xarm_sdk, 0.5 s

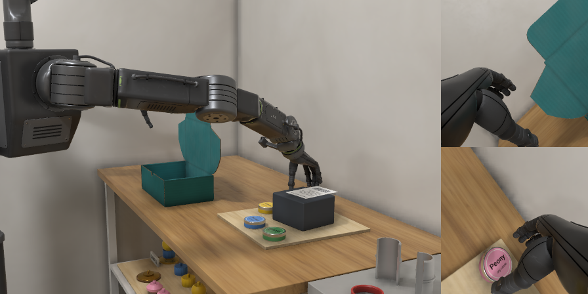R 710 -324 65, 0 0 -100, 100 -3 0, 72, tips 12 -3 104, 17 82 106, 4 82 106, -11 82 102, -24 82 89. L 639 229 221, 47 -31 -83, -69 46 -56, 72, tips 13 3 105, 18 -82 105, 3 -82 105, -10 -82 102, -23 -81 89. Base. Camera -516 -1253 464, 69 70 -18, 72 -70 -1
right.set_servo_cartesian([709.6, -323.6, 65.4, 179.9, -0.1, 88.2])
right.set_gripper_position(761)
right.move_thumb(12.5, -2.7, 104.4)
right.move_index(17.2, 81.8, 105.6)
right.move_middle(3.6, 82.2, 105.5)
right.move_ring(-10.9, 82.0, 102.3)
right.move_little(-23.5, 82.4, 88.8)
left.set_servo_cartesian([639.3, 229.0, 221.0, -145.9, -0.2, -123.6])
left.set_gripper_position(760)
left.move_thumb(12.7, 3.1, 104.8)
left.move_index(17.6, -81.6, 105.1)
left.move_middle(3.4, -81.5, 105.2)
left.move_ring(-10.4, -82.2, 102.1)
left.move_little(-23.5, -81.3, 89.3)
base.move(0.0, 0.0, 0.0)

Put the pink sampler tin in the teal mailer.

right.set_servo_cartesian([708.5, -323.4, 29.3, 179.8, -0.2, 88.1])
right.set_gripper_position(509)
right.move_thumb(12.5, 11.1, 104.5)
right.move_index(17.2, 69.7, 105.7)
right.move_middle(3.6, 69.3, 105.5)
right.move_ring(-10.9, 68.6, 102.3)
right.move_little(-23.1, 70.1, 91.8)
left.set_servo_cartesian([639.5, 228.9, 220.9, -145.9, -0.2, -123.6])
left.set_gripper_position(762)
left.move_thumb(12.9, 3.3, 104.8)
left.move_middle(3.4, -81.6, 105.2)
left.move_ring(-10.5, -82.3, 102.2)
left.move_little(-23.7, -83.2, 88.8)
base.move(0.0, 0.1, 0.0)
